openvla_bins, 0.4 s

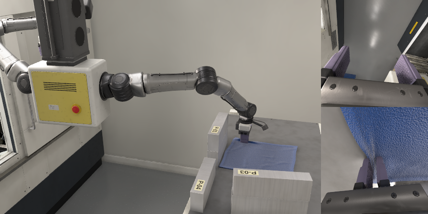R 440 171 1739, 3 93 37, -38 35 -85, 12. L -627 -307 1900, 3 93 37, 97 6 -24, 94. Camera 2082, -3 -93 -37

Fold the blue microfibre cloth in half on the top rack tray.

128 128 128 128 128 128 15 128 128 128 128 128 128 255
